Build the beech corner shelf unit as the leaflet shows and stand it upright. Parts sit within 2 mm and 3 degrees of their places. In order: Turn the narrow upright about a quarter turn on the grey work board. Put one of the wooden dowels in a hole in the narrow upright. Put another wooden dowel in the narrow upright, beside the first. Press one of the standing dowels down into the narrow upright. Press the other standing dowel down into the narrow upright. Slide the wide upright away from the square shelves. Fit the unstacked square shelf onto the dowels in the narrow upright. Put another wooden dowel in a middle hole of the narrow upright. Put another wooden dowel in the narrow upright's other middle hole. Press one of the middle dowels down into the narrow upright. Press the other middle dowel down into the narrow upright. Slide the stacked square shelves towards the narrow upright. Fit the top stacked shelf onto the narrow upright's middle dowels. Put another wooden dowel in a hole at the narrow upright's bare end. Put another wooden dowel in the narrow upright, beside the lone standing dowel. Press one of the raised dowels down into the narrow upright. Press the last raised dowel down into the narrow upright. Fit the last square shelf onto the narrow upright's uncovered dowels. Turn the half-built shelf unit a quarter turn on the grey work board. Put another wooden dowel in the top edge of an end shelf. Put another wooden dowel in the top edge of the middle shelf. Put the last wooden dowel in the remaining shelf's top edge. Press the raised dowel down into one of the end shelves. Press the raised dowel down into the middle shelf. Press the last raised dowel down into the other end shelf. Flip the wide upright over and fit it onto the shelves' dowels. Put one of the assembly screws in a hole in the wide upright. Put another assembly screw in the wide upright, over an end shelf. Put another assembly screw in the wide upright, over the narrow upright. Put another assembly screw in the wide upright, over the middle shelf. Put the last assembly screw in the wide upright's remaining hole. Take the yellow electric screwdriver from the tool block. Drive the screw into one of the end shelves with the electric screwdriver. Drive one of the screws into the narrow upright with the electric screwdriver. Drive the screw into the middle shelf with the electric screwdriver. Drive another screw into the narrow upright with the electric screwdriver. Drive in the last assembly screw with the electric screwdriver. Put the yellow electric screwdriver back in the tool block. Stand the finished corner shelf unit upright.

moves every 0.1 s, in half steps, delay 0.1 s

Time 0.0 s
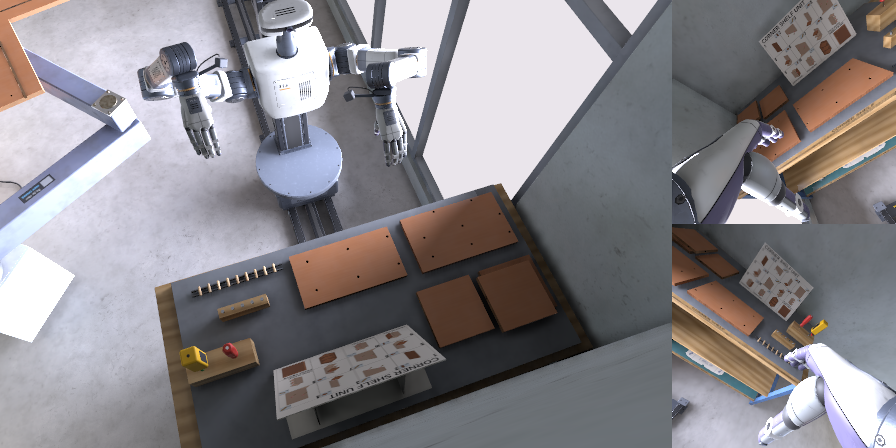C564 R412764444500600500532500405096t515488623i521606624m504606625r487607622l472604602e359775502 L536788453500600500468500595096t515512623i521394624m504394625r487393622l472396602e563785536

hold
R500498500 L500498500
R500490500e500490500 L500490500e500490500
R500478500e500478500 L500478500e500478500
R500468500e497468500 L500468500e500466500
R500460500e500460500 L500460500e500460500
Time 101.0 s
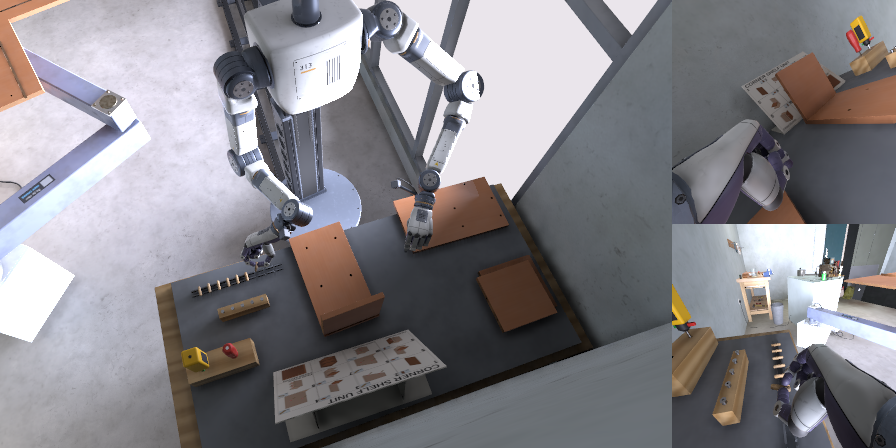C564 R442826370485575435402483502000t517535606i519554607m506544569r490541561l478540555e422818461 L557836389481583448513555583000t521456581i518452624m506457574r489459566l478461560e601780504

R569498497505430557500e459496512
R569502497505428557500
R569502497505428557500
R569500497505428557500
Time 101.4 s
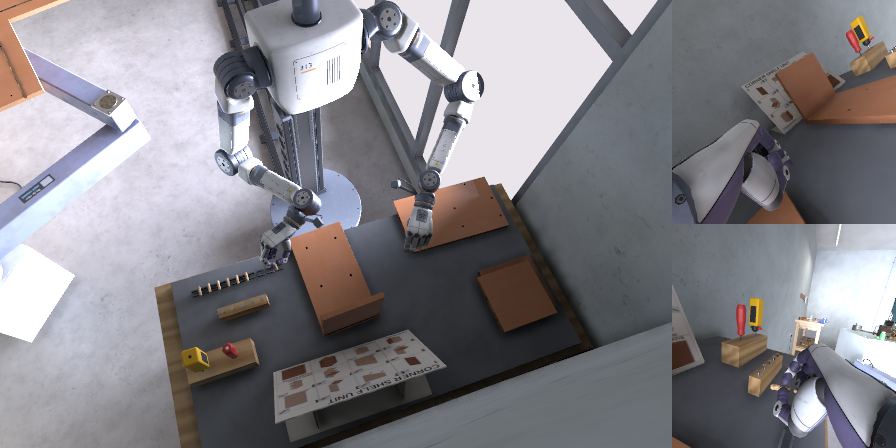C564 R457826369489572431428447456000t517535606i519554607m506544569r490541561l478540555e412816461 L557836389481583448513555583000t521456581i518452624m506457574r489459566l478461560e601780504

R571502495505428557500
R571500495506428555500e437468452
R572500494505428557500e442462443
R572500494502430559500e454462438
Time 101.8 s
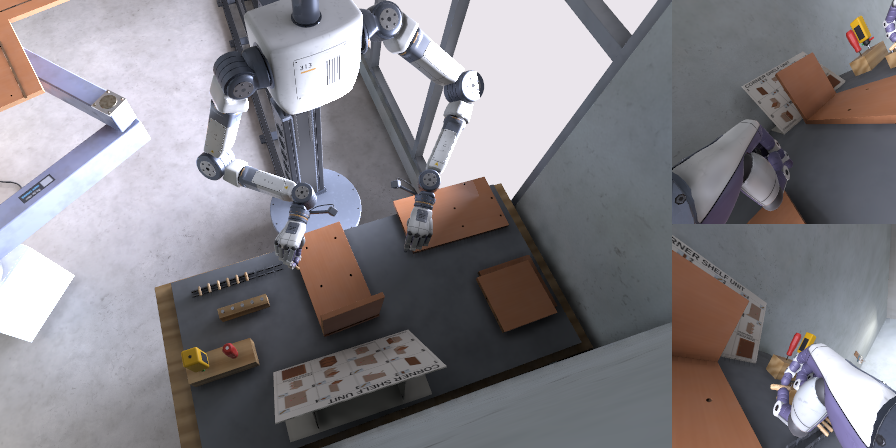C564 R472826369495571429485430431000t517535606i519554607m506544569r490541561l478540555e400810452 L557835389481583448513555583000t521456581i518452624m506457574r489459566l478461560e601780504

R576500496499432562500e467464434
R579500496496434562500e480464430
R581500494496434562500e490460426
R581500494495436564500e498456421
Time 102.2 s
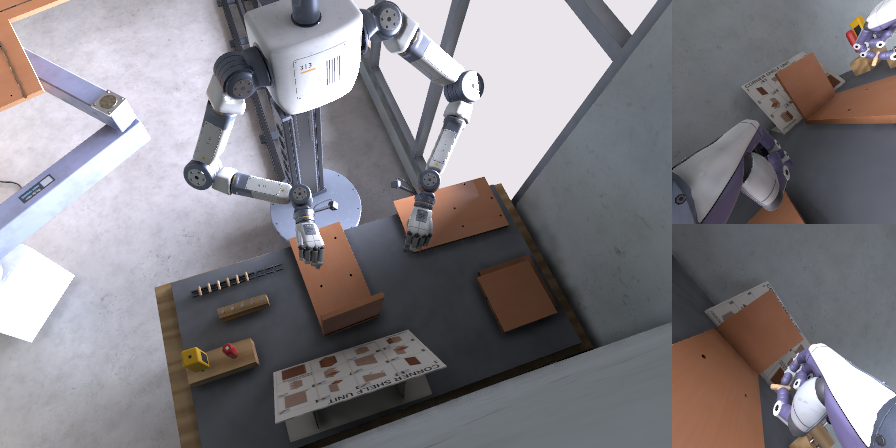C564 R488826368498567426549436441000t517535606i519554607m506544569r490541561l478540555e396803438 L557835389481583448513555583000t521456581i518452624m506457574r489459566l478461560e601780504

R581498494495434564500
R581498494496434565500
R579504493498436564500
R576514493498440561500
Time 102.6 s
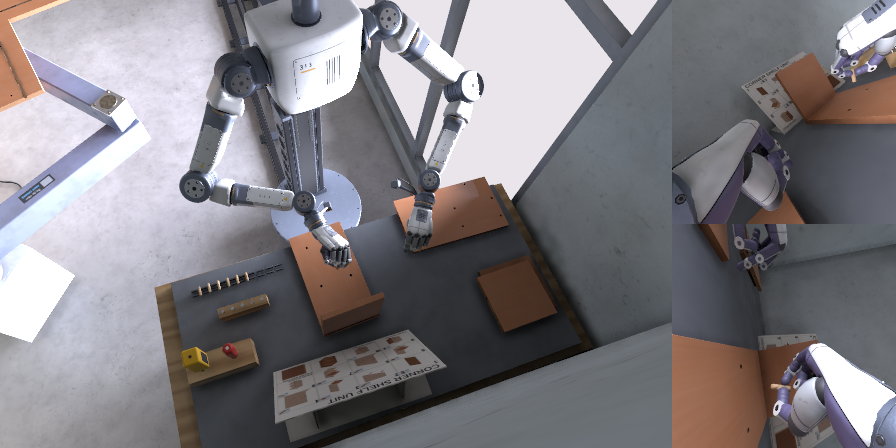C564 R505827368502563423592469477000t517535606i519554607m506544569r490541561l478540555e400793420 L557836389481583448513555583000t521456581i518452624m506457574r489459566l478461560e601780504

R559530495498452547500
R530550496500476523500
R508552500
R500528500501498499500
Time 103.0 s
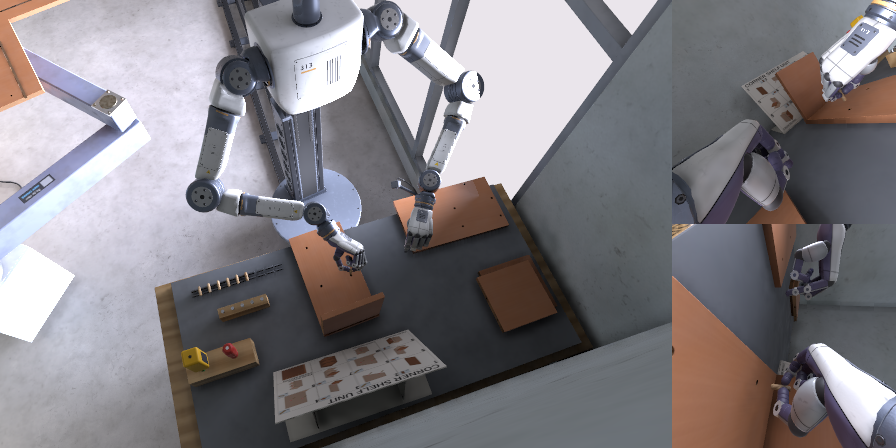C564 R513836367504563422599490498000t517535606i519554607m506544569r490541561l478540555e406789413 L557836389481583448513555583000t521456581i518452624m506457574r489459566l478461560e601780504

hold
hold
hold
R503506500e503500497
